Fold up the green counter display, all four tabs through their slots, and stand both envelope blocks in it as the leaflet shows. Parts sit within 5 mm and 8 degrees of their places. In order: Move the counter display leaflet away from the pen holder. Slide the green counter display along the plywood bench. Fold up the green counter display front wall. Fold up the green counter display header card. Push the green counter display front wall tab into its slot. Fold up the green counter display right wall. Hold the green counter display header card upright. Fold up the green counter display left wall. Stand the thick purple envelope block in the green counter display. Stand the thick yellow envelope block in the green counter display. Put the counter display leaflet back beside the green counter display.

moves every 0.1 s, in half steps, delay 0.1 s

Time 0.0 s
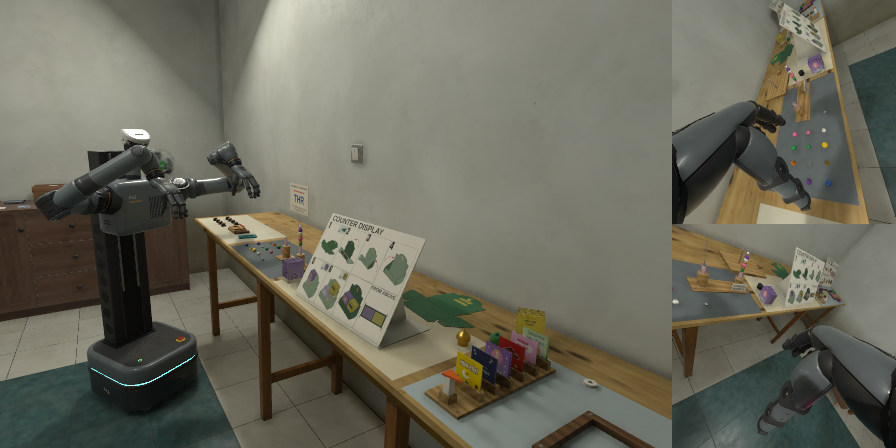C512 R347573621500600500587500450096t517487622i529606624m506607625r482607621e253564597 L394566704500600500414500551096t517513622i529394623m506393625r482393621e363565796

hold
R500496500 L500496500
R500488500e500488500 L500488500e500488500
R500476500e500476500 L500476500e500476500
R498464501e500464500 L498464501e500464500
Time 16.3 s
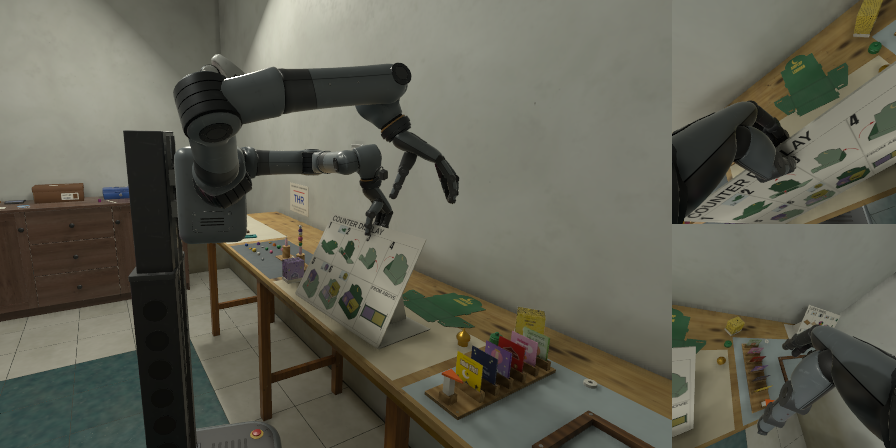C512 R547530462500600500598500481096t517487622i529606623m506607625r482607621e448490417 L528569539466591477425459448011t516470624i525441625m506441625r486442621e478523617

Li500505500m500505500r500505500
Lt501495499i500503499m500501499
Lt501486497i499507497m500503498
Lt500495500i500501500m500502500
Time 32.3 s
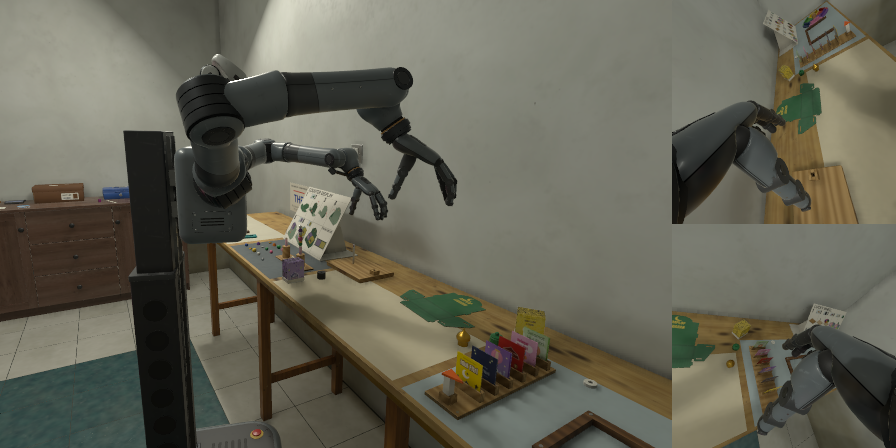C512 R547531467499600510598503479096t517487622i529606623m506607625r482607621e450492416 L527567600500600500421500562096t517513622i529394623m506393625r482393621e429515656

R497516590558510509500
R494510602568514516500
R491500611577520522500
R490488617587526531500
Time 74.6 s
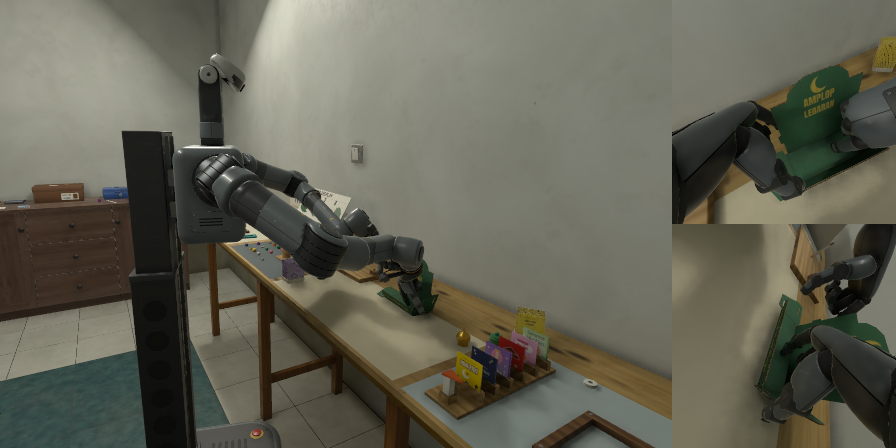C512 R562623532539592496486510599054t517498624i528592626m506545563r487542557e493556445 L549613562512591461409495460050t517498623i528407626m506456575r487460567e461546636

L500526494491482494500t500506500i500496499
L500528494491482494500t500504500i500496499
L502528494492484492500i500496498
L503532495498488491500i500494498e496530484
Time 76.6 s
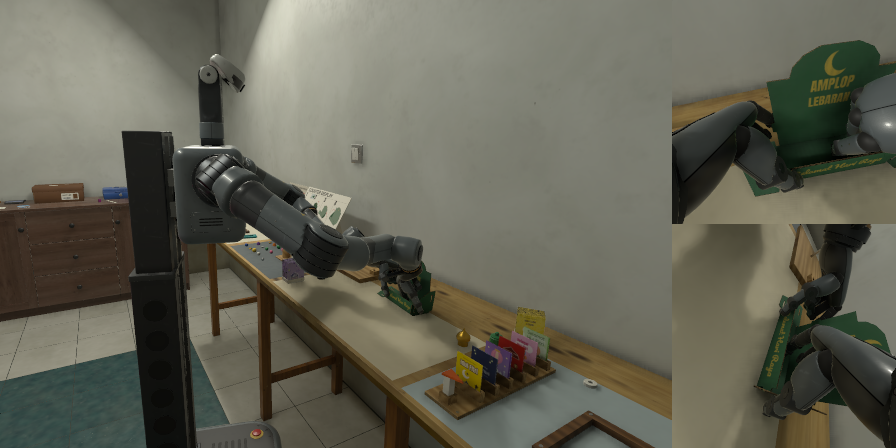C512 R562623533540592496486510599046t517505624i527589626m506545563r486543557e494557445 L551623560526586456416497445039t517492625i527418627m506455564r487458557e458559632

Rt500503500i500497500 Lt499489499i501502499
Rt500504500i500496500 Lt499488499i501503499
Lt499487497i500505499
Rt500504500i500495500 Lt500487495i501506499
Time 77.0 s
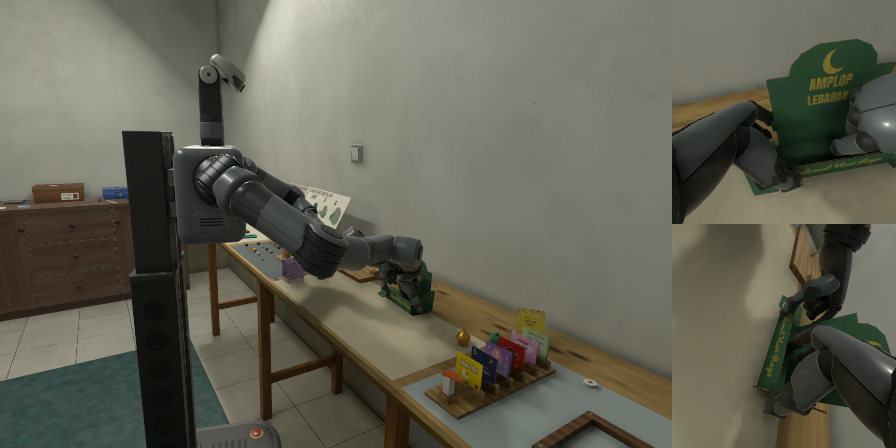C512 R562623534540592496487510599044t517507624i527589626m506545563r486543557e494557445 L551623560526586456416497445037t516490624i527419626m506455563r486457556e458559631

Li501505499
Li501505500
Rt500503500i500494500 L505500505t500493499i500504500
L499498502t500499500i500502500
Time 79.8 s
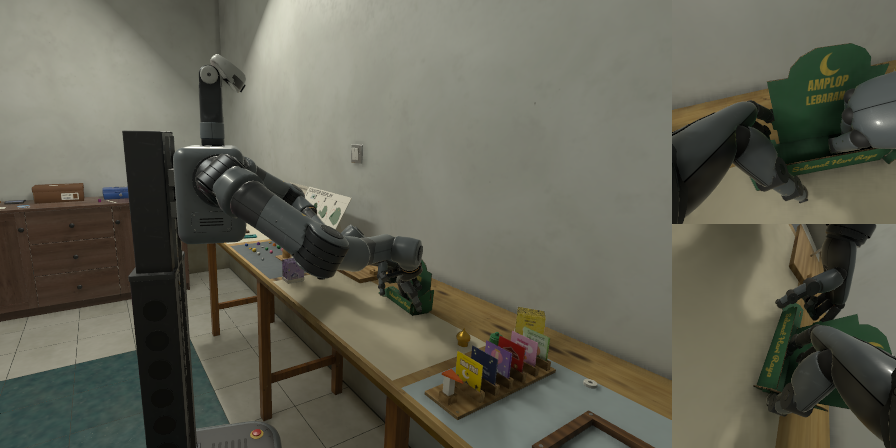C512 R562624534540592496487510599035t517513623i527583625m506545564r486543557e494557445 L550622560525586456415498447060t516506624i528403625m506456575r487460566e457558633

R501526496
Rt501507499
R502528494
Li500501500
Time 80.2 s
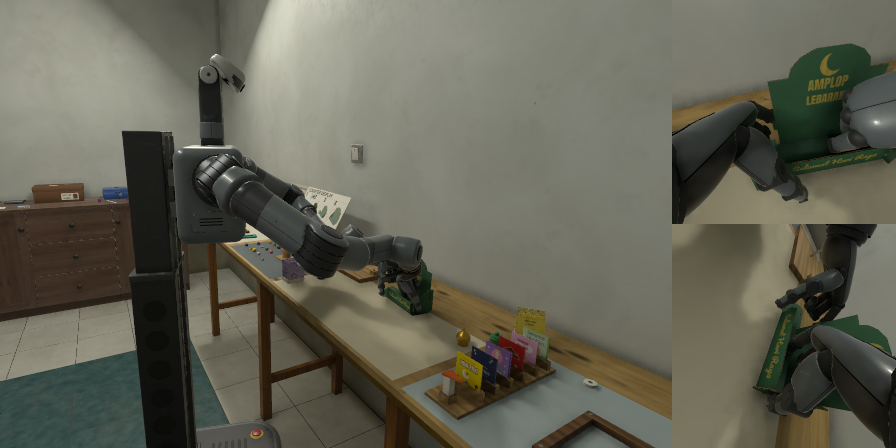C512 R562624535540592496487510599035t517512623i527582625m506545563r486543557e494557446 L550622560525586456415498447060t516506624i528401625m506456575r487460566e457558633

hold
L502504499
L501504498
hold
L500504500
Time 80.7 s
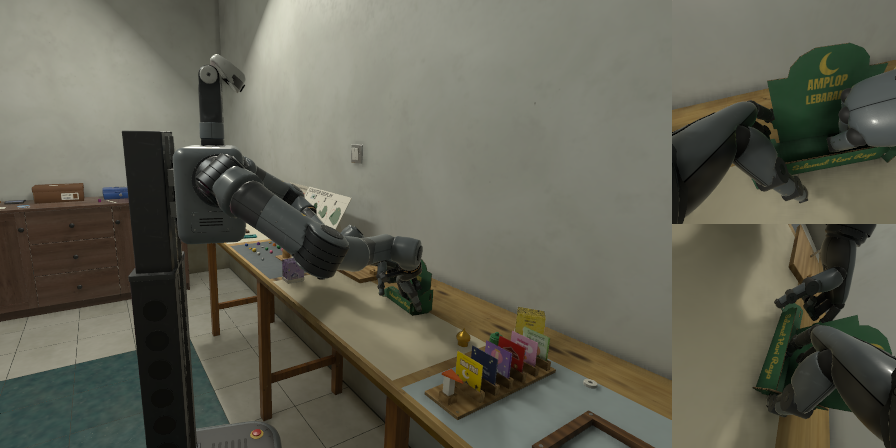C512 R562624535540592496486510599035t517512622i527581625m506545563r486543557e494557446 L550622560525586456415498447060t516506624i528402625m506456575r487460566e457558633

L499504498
L502502499
hold
Li500502501
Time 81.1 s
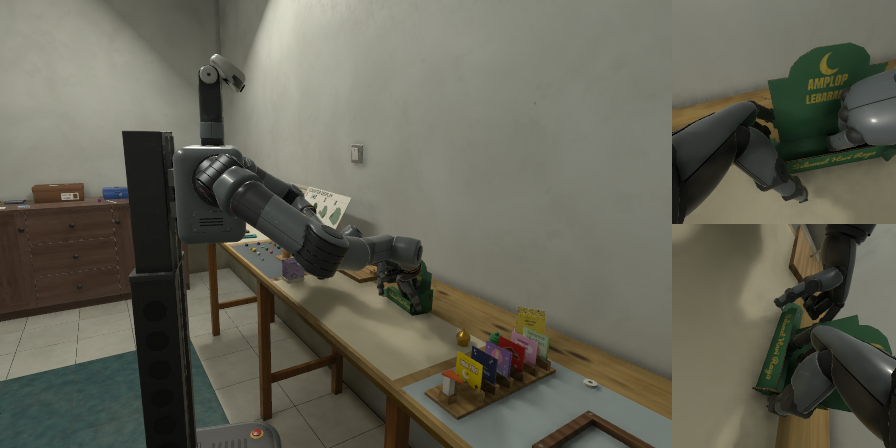C512 R561624535540592496486510599035t517512622i527581625m506545563r486543557e494557446 L550622560525586456415498447061t516506624i528401625m506456575r487460566e457558633

L504504501i500502501
hold
Li499503501
L502504501i500503500
L497502512e495490509
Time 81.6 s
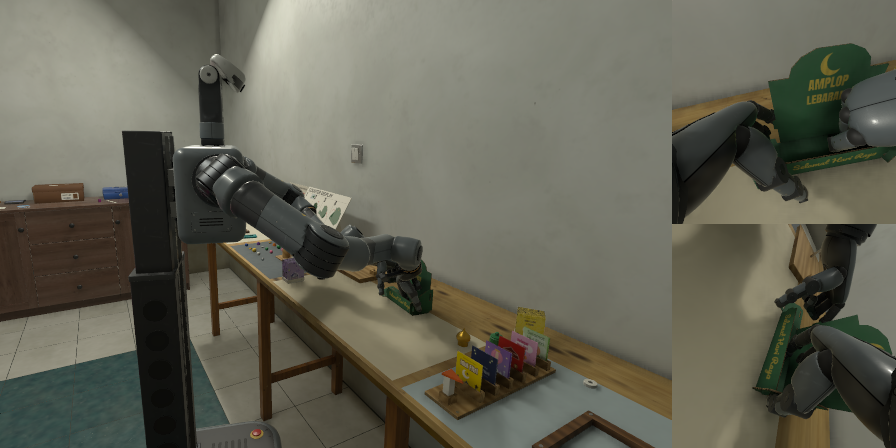C512 R561624535540592496486510599035t517512622i527581625m506545563r486543557e494557446 L550622560525586456415498447061t516506624i528401625m506456575r487460566e457558633

L491498525t500499500i500501500
L489492543502504501500
L489490551506512502500t500498500i500502500
L499490541510520501500t500497501i500504501
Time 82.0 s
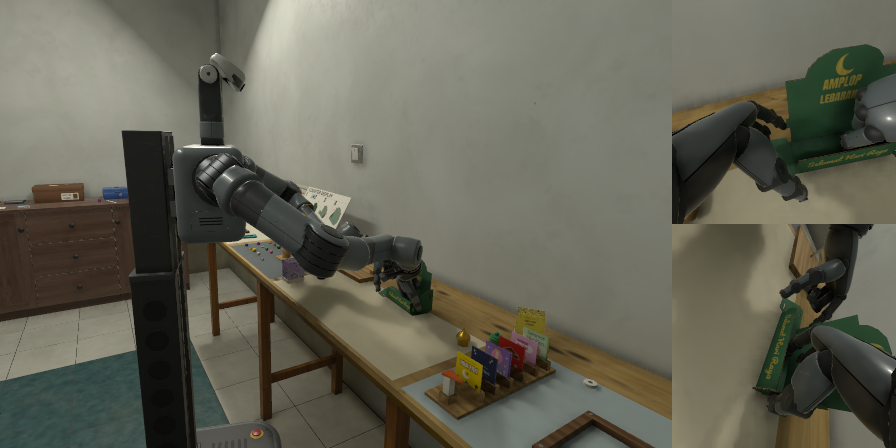C512 R562624535540592496486510599035t517512622i527581625m506545563r486543557e494557446 L547620567524587457414498449059t517505624i528403625m506456575r487460566e454556637

L511492522513526499500t500493501i499508501m500500498r500500498
L517496513515530500500t500496500i500503500m500500501r500500501
L520494511516532500500t500499500i500501500m500501500r500500501e520458503
L518496511516530502500t500503499i500497499m500500501
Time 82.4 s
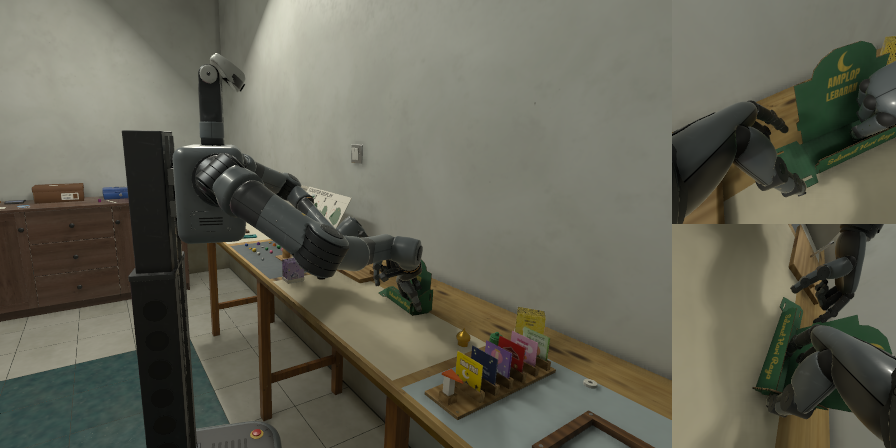C512 R561624535540592496486510599035t517512622i527581625m506545563r486543557e494557446 L548618572516591462405503468050t517499624i528409626m506456574r487460566e453549641

L516496510514530502500t500499499i500502499
L514500508516532500500i500502499
L514502508516532500500t500496499i500504497
L514504508516532500500t500495495i500504494
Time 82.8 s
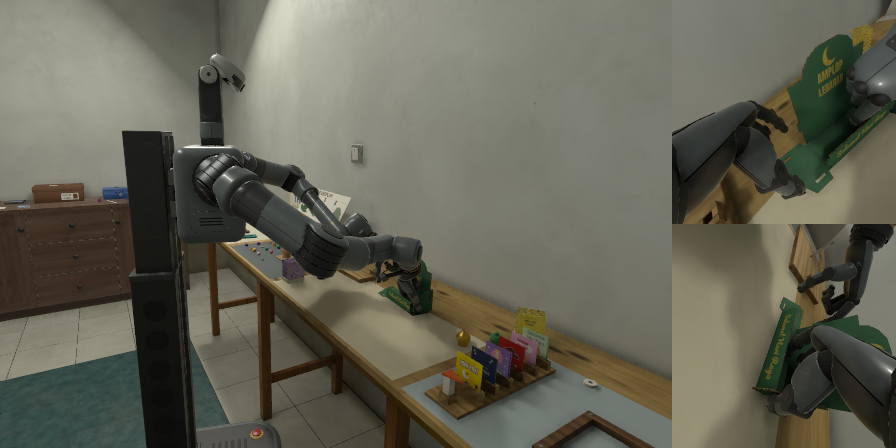C512 R561624535540592496486510599035t517512622i527581625m506545563r486543557e494557446 L550618574508595471401506492049t517499623i527410625m506456575r487460567e457541641

L514506510515532500500t500494497i500502500
L511506511515532500500t500493500i499506501m500500499r500500498
L511508513516532500500t500498496i500504493m500500501r500500499e527454482
L511510511516532500500t500498493i500503493r500500501
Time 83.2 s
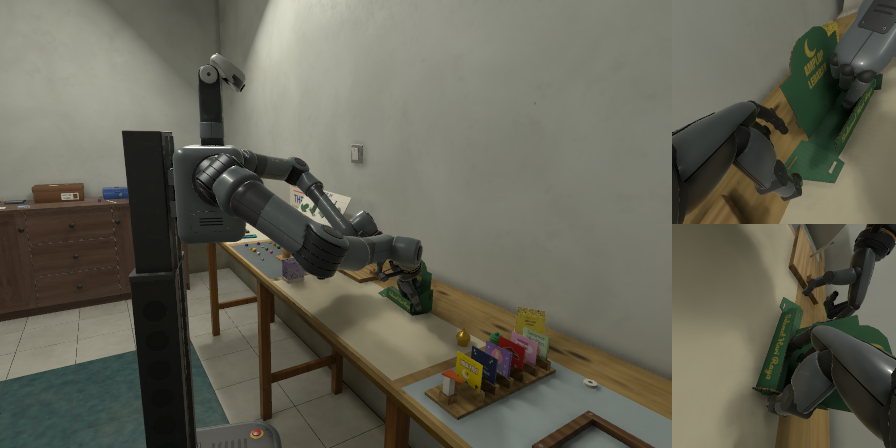C512 R561624535540592496486510599035t517512622i527581625m506545563r486543557e494557446 L552618577503598481402506517039t517491621i527416623m506456574r487460566e461534639

L513512512515530500500t500499493i500500493m500500501r500500501
L516518510514530495500t500497493i500502495
L520522511512530493500t500498500i500503499m500500499
L518526509510528492500t500494500i499506498m500500497r500500497
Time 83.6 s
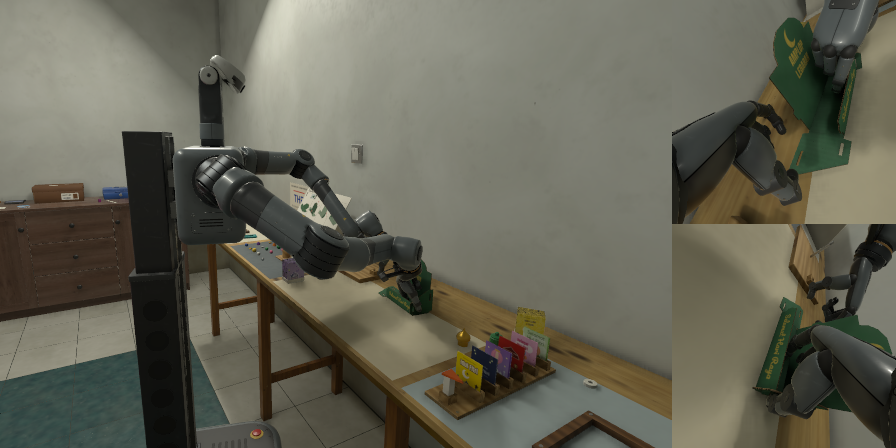C512 R562624535540592496486510599035t517512622i527581625m506545563r486543557e494557446 L554621580502600491408506540034t517488612i527420613m506456575r487460567e467526634

L519526507508522494500t500499500i500500499m500500499r500500499
L511530505505514495500t500496498i500503498m500500499r500500499
L508524502502508499500t501493498i500505499m500500497r500500498
L505520503t500501497i500499498m500500501r500500501
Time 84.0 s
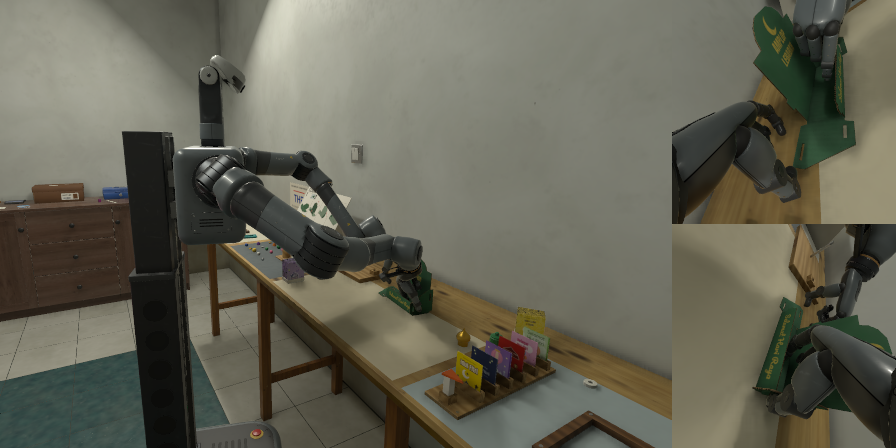C512 R562624535540592496486510599035t517512622i527581625m506545563r486543557e494557446 L556627581506600496415507553029t517485612i527423612m506456573r487460565e470528630

L506512500t500502500i500499500
L502510499500500500500t500499500i500501499m500500499r500500499
Lt500502499i500498500m500500501r500500501
Lt500502498i500497499
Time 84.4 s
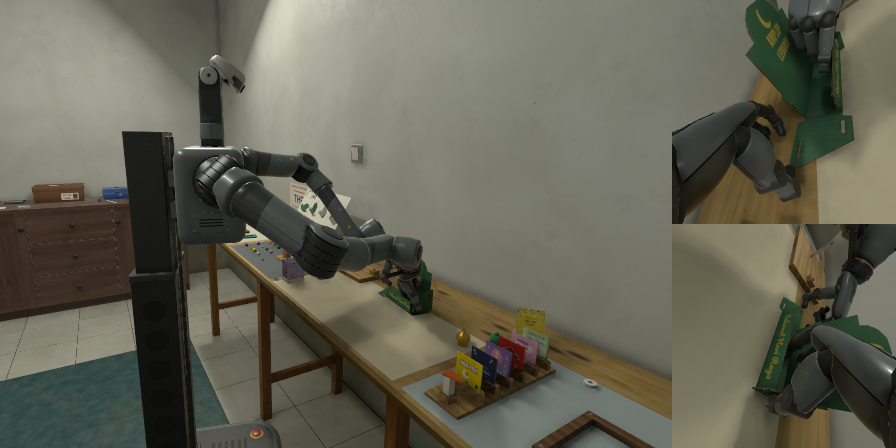C512 R562624535540592496486510599035t517512622i527581625m506545563r486543557e494557446 L557628581506600496416507554026t518483611i527425611m506456573r487460565e471529630

hold
hold
hold
L506504502
hold
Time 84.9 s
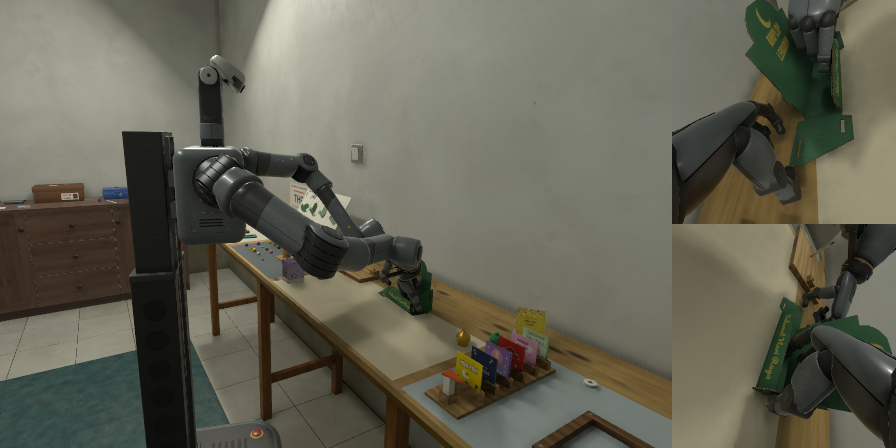C512 R562624535540592496486510599035t517512622i527581625m506545563r486543557e494557446 L556628581506600496416507554031t517486609i527421610m506456575r487460566e470529630

hold
hold
L504506501
L504510501
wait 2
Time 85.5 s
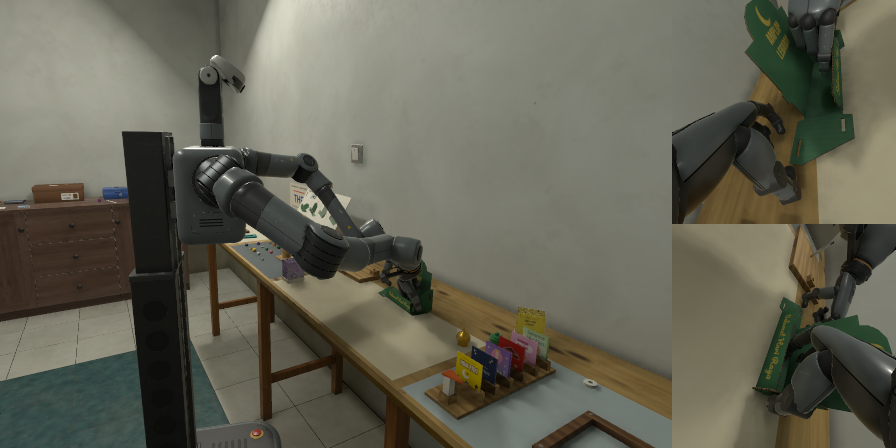C512 R562624535540592496486510599035t517512622i527581625m506545563r486543557e494557446 L557629581506600496416507554031t517486609i527421610m506456575r487460566e471530629

L506504491
L508506486
L508506484
L508504486
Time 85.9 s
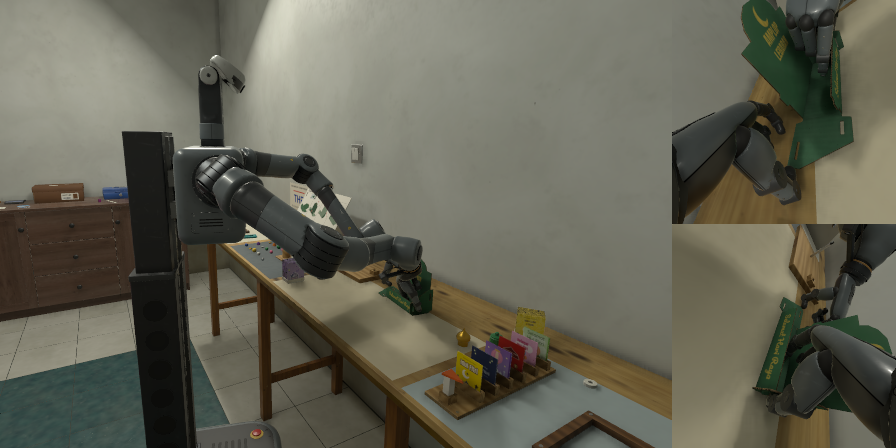C512 R562624535540592496486510599035t517512622i527581625m506545563r486543557e494557446 L557629580506600496416507554031t517486609i527421610m506456575r487460566e471530629

L507502488
L506498491
L506494493
L506488493
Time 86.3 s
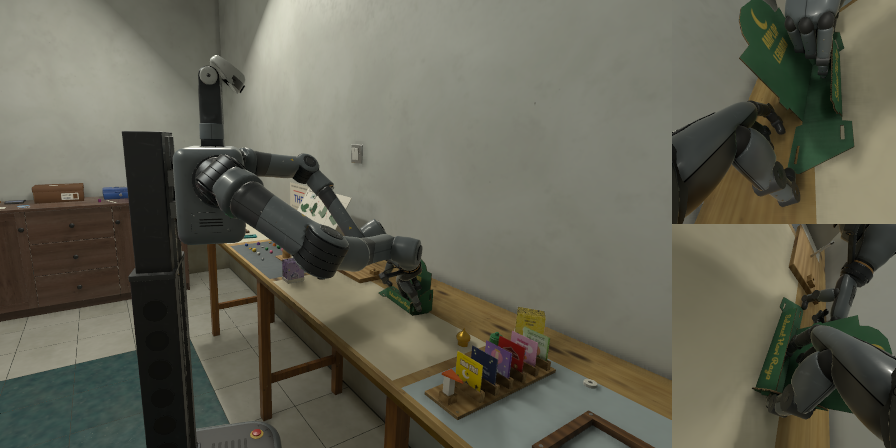C512 R561624535540592496486510599035t517511622i527580625m506545563r486543557e494557446 L557629579506600497416507554032t516488610i527421610m506456575r487460566e472530628

L507478489t503498499
L508468486
L510460480
L514456471t503498498
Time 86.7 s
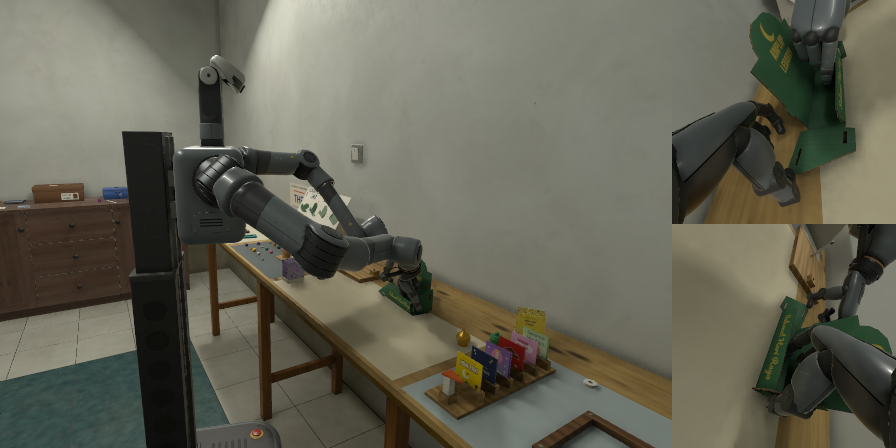C512 R562624535540592496486510599035t517511622i527580625m506545563r486543557e494557446 L558624578506600496416507554032t516488610i527421610m506456575r487460566e472525628

L519460461t504497498
L520470458
L518490463496500501500
L518508472491498502500t502500500
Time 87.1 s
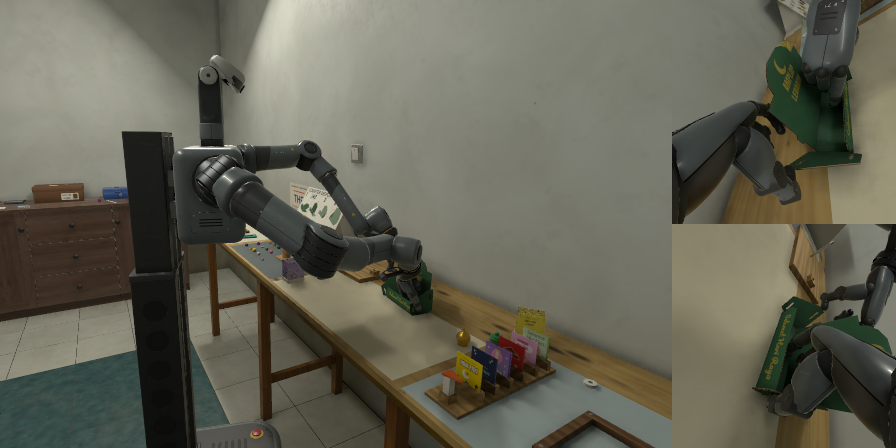C512 R561624535540592496486510599035t517511622i527580625m506545563r486543557e494557446 L560614572506600496416507554030t518485608i527421610m506456575r487460566e475517623

L517512482487498503500t501501501
L519504484484500504500t500501501
L518500486484500504500t499501501
L519496484487500503500
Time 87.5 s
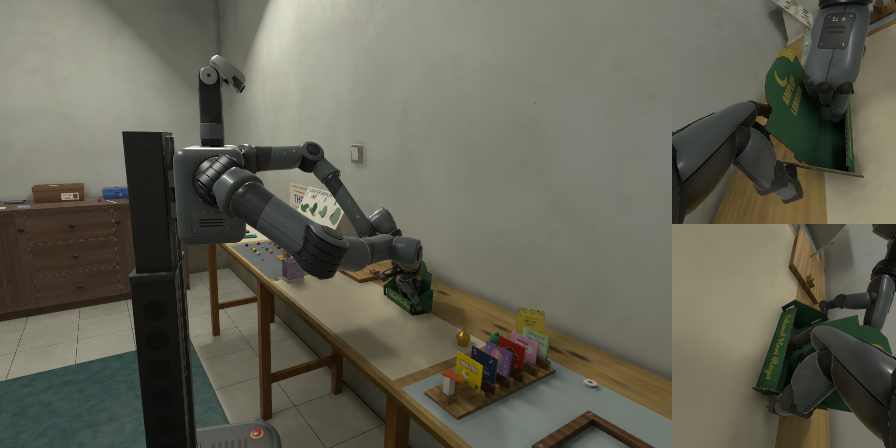C512 R562624535540592496486510599035t517512622i527580625m506545563r486543557e494557446 L563615567504599488416510553030t520486608i527421610m506456575r487460566e477518619

L514500487t498500500
L509502488t498500500
L508504492
L508504492
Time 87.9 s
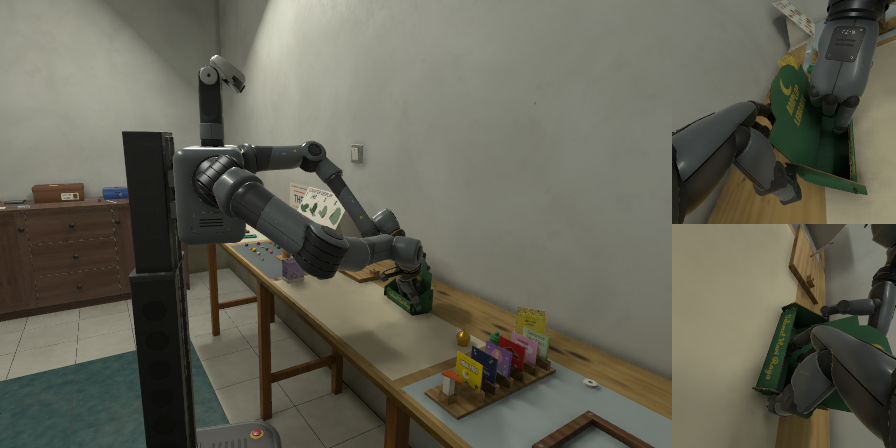C512 R562624535540592496486510599035t517512622i527580625m506545563r486543557e494557446 L565614564503598482416512552031t517486609i527421610m506456575r487460566e479518616

Lt500499500
Lt501499500
hold
hold
R504504499500500500500 Lt502498500
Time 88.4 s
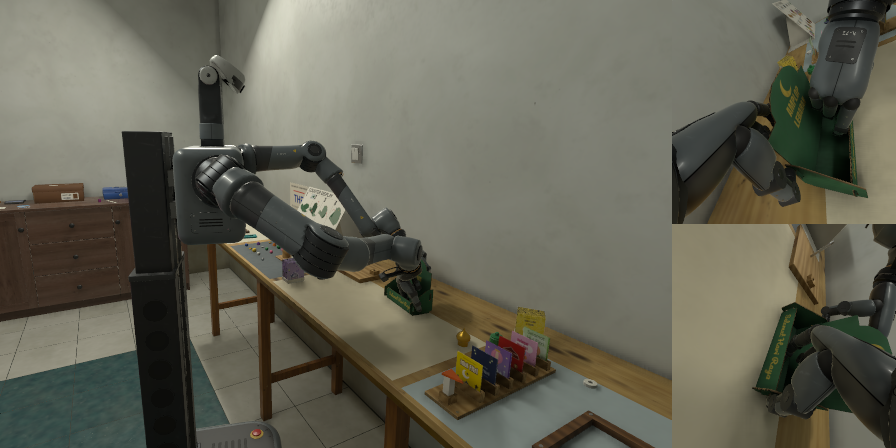C512 R562624535540592496486510599035t517512622i527580625m506545563r486543557e494557446 L565614563503598482415512552032t516487609i527421610m506456575r487460566e479518615

hold
hold
hold
Lt502498500
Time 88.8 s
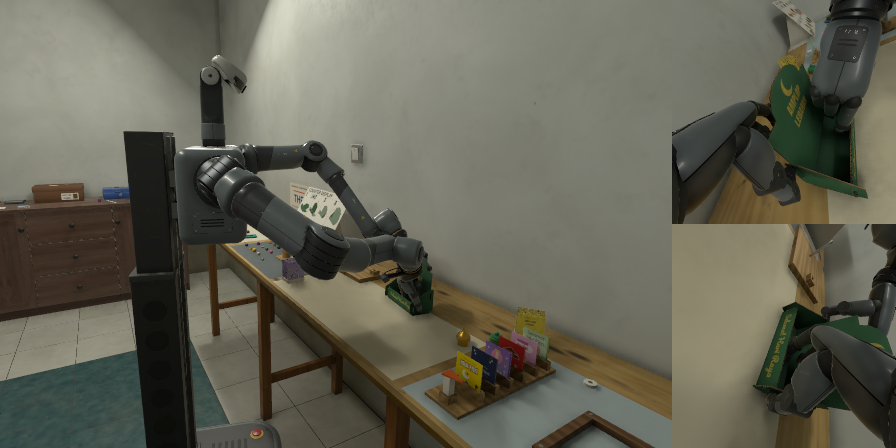C512 R562624534540592497487509599030t517513622i526574625m506545563r486543557e494557445 L566614563503598482415512552032t516487609i527421610m506456575r487460566e479518615

hold
R500500500 Lt503498500
hold
hold
hold
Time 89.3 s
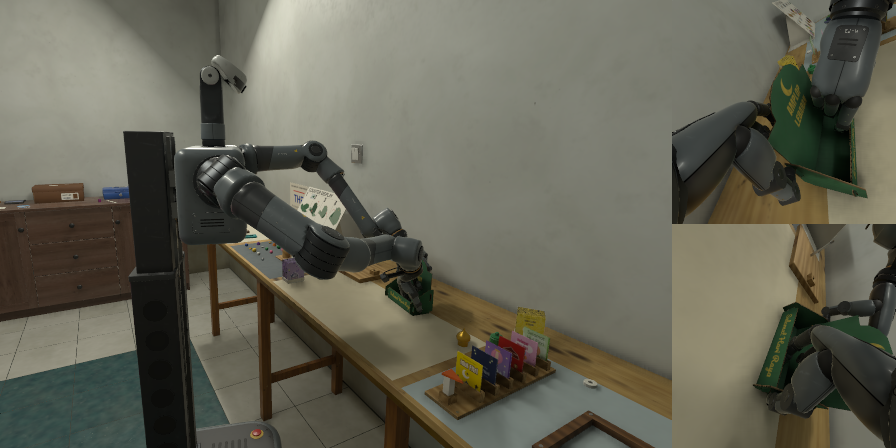C512 R562624534540592496487510599029t517514622i526574625m506545563r486543557e494557445 L566614563503598482415512552031t517486609i527421610m506456575r487460566e479518615

Lt503498500
Rt500502501i501504501m500500502r500499501
Rt500493502i502514501m500499506r500499505
Rt500486502i502521500m500497508r500498507
Rt500483501i502522499m500499508
Rt500485499i502520498m500500506r500499505 Lt503499500
Ri502516497m500501504r500499504
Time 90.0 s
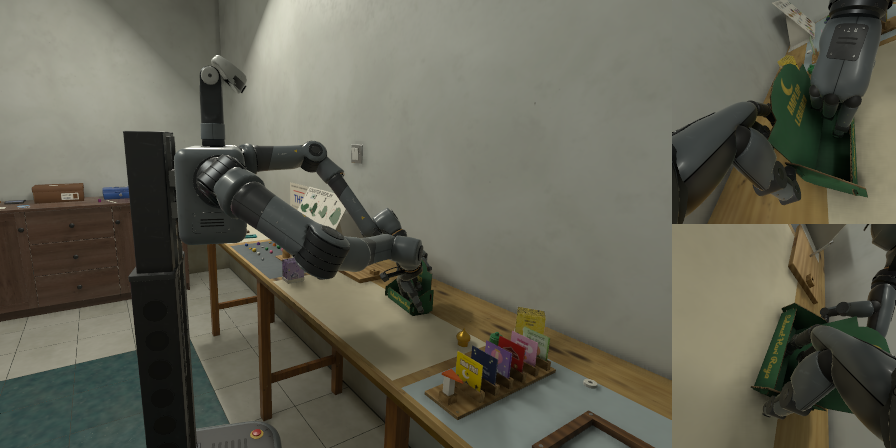C512 R562623535540592497486510599050t517500625i528591626m506543571r487541563e494557445 L566614563503598482415512552031t517486609i527421610m506456575r487460566e479518615

Rt500497499i501510497
Rr500500501
R501504498498500499500i500501500
R499506498494500500500i500497501 L500500500t500499500
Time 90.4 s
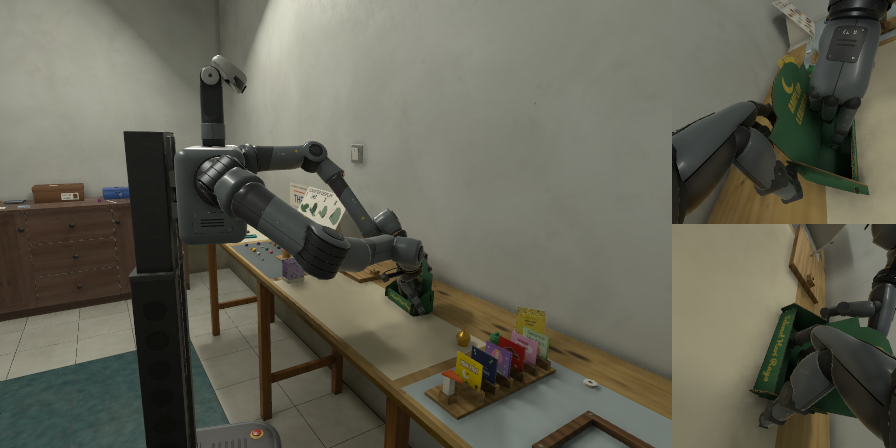C512 R562624534540592496486510599066t517493623i529606623m506544575r487540567e494557445 L566615563503598482416512552031t519486609i527421610m506456575r487460566e479518615

R499504498i500495502 Lt499500500
R499502498496500501500t499501500i499493502
R497494495t499504501i499492503 L501498504
R495484495t500508502i499489503m500500498r500500499 L498494508t499501500
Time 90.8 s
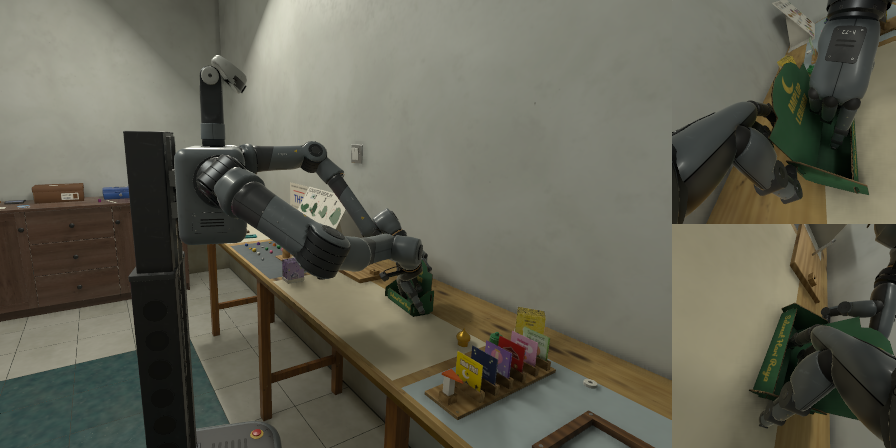C512 R562624534540592494487512598065t517493623i529606623m506544575r487540567e494557446 L566615563503598482415512552030t519486609i527421610m506456575r487460566e479518615

R491466494t500511502i499488503m500500497r500500497 L496486514
R485446496t500512502i499488502m500500497 L494478521t499502501i500499501
R481430493t500495499i500503499m500500502r500500501 L494460531t499502503i500498503
R479418492t500495499i500505499m500500502 L494440538t499501501i500499501
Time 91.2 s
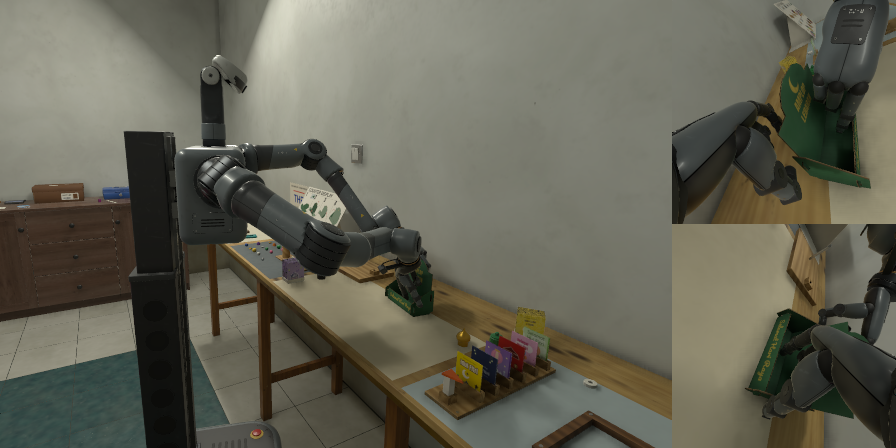C512 R560617533540592494487513598047t517504625i528591627m506544572r487540564e494554443 L565612565503598482415512552031t518486609i527421610m506456575r487460566e478515617

R479422492t501500500i501500500m500500499r500500499 L497438534t500502503i500498503
R483432493t500509501i499492501m500500497r500500497 L497452526t500501501i500499501
R493456486501504502500t500508501m500500497 L485472517499506502500t500506508i500494509
R505478474501510504500t500492498i501509498m500500499r500500499 L472488511500516500500t500510511i501489511
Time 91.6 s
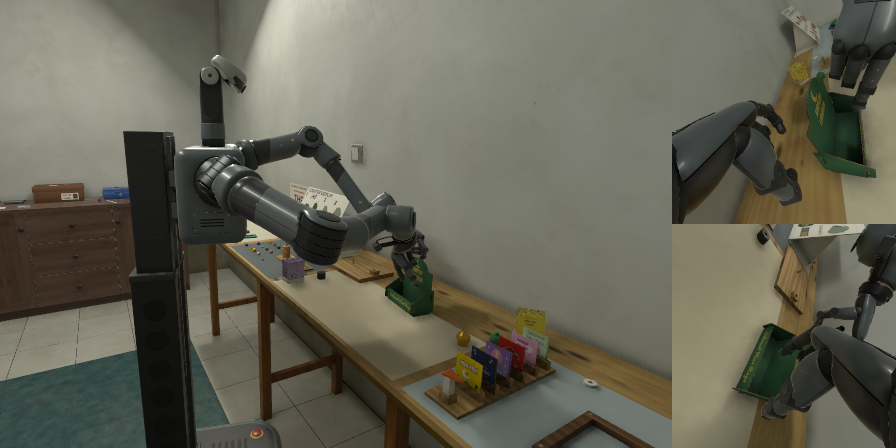C512 R556600531540591494487513598048t517503625i528591627m506544572r487540564e493547437 L564600573503598482415512552035t517489612i527418614m506456575r487460566e475504618

R515486452504520507500t500488498i501510498m500500504r500500504 L446496510502532501500t500516509i501488509e483480518
R523480428508530508500m500500504r500500504 L417496515504548501500t500512505e475482533
R526474412510536509500 L400492519506558502500i500496501e466484543
R528472404510538511500 L393492521506562502500e463490546
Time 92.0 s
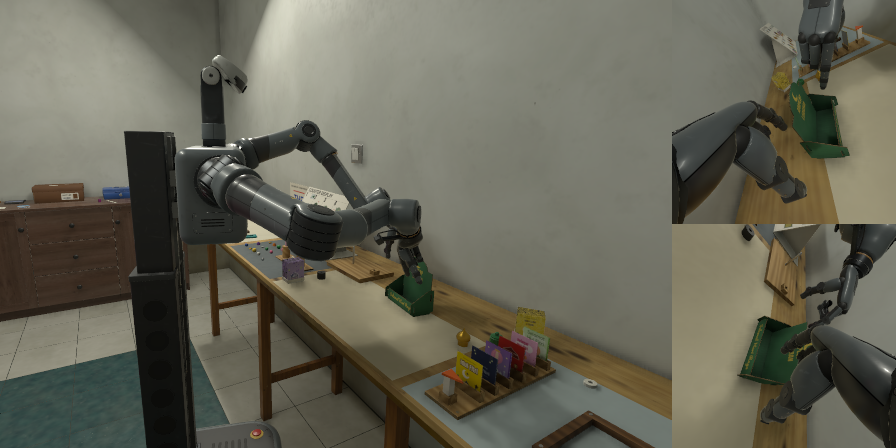C512 R559596521535593491500509600059t517496624i528598626m506543574r487540566e489543431 L553598575499599483429511570057t517504623i528405625m506456575r487460566e471499622

R530472402510538511500 L391494521506562502500i500498500e463494544
R531474401510540511500 L391496521505564503500e464498542
R531474401508542510500 L391496521505564503500e465502538
R529474400508542510500 L391494521505564503500e463506538
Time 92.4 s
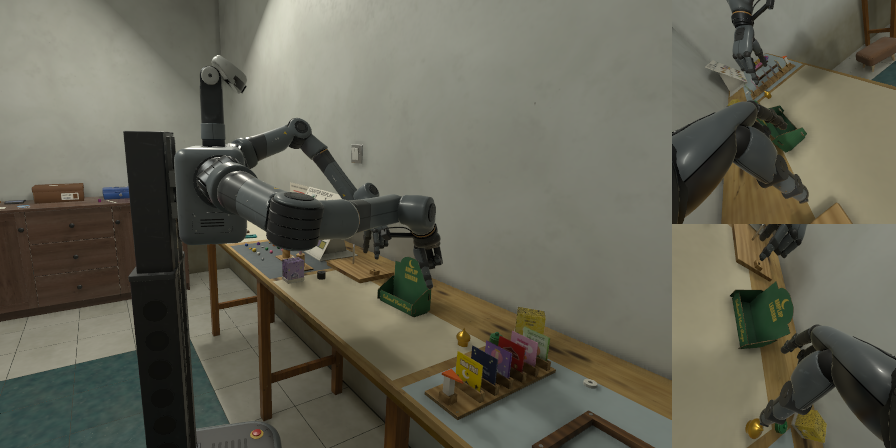C512 R565590500524596490529503596060t517494624i528598625m506544575r487540567e481536422 L530597580493599490468507594060t517506624i528402625m506456575r487460566e462498632

R518476401506542508500 L393494519505562503500e466512536
R506478400501544502500 L398494518505558503500e464512536
R494484399496548501500 L398494518504558501500e462512533
R485486399494550498500 L393494519506562502500e463514531
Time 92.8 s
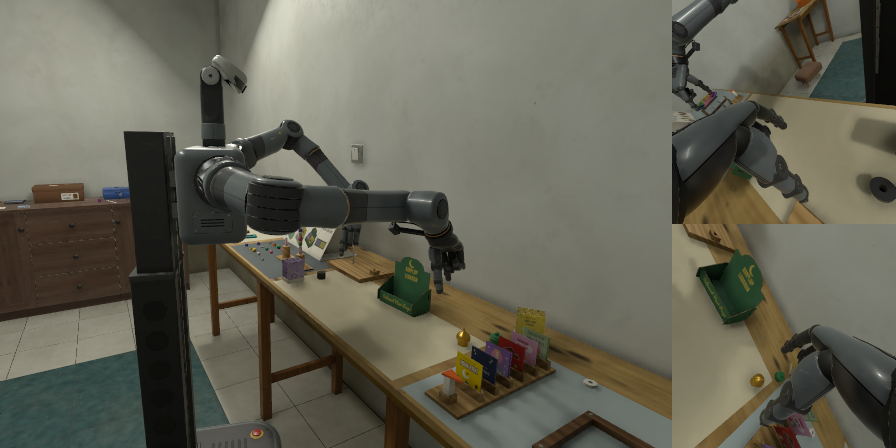C512 R569585478515598488558501581060t517494624i528598625m506544575r487540567e473527416 L507595585490599498512503599060t517506624i528402625m506456575r487460566e454499641

R481488400492552498500 L391494521506562502500e461516531
R481488400490552497500 L391494521506562502500e463508523
R481490400490552497500 L395500520505560503500
R481490400490554497500 L404504520505556503500
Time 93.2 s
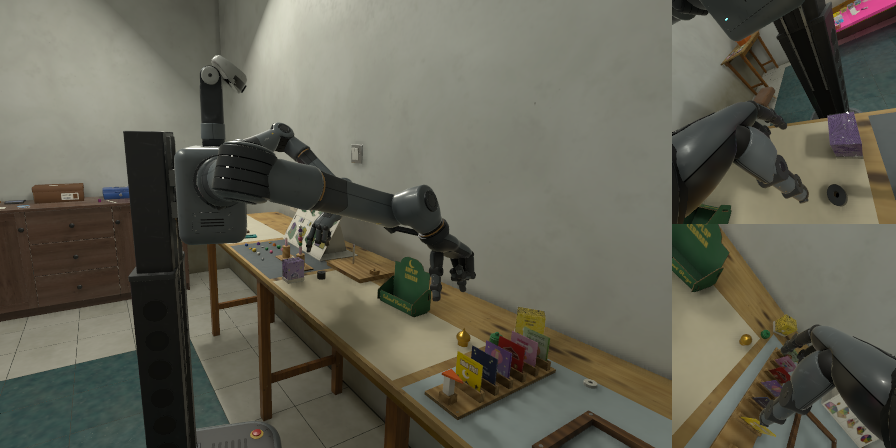C512 R565582455510597478585503553060t517494624i528598625m506544575r487540567e462513412 L483594589491599506554500584060t517506624i528402625m506456575r487460566e445501647

R483490400490554497500 L426520520506540502500e482512514
R484488398491552495500 L451540520504524501500
R484488398491552495500 L472544519501512502500
R482490398490552497500 L488534513
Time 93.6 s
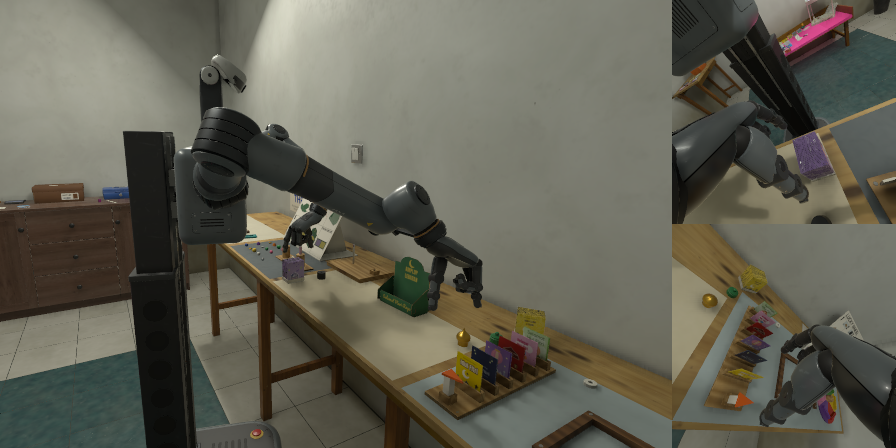C512 R561579433502595469599503516060t517494624i528598625m506544575r487540567e456502413 L467598594493599512577498564060t517506624i528402625m506456575r487460566e440503650

R479490399492552498500 L497520505
R473490398492554500500
R461492405490552499500
R450494414489550501500
